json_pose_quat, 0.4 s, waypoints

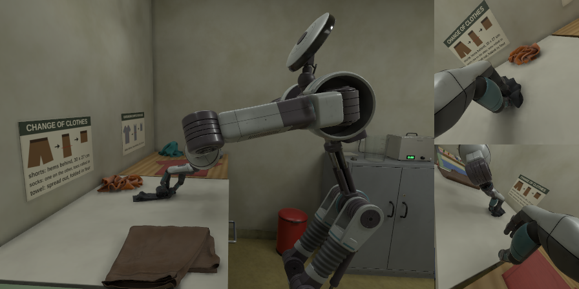R 549 -343 945, 24 25 -94, 67 65 35, 46, tips 22 25 153, 30 91 154, 6 91 154. L 717 -61 867, 35 5 -94, -92 -15 -35, 0, tips 22 -45 153, 31 -65 155, 7 -65 152. Base. Camera 429 1073 1291, 5 -99 -16, -100 -5 2
{"right": {"position": [0.549, -0.343, 0.945], "rotation": [0.064, 0.382, 0.907, 0.163], "gripper": 0.046, "thumb": [0.022, 0.025, 0.153], "index": [0.030, 0.091, 0.154], "middle": [0.006, 0.091, 0.154]}, "left": {"position": [0.717, -0.061, 0.867], "rotation": [0.134, -0.750, 0.637, -0.117], "gripper": 0.000, "thumb": [0.022, -0.045, 0.153], "index": [0.031, -0.065, 0.155], "middle": [0.007, -0.065, 0.152]}, "base": [0.000, 0.000, 0.000]}

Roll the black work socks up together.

{"right": {"position": [0.551, -0.349, 0.948], "rotation": [0.066, 0.386, 0.906, 0.159], "gripper": 0.045, "index": [0.029, 0.092, 0.154]}, "left": {"position": [0.708, -0.066, 0.867], "rotation": [0.124, -0.756, 0.634, -0.109], "thumb": [0.026, -0.080, 0.137], "index": [0.028, -0.039, 0.143], "middle": [0.007, -0.057, 0.148]}}
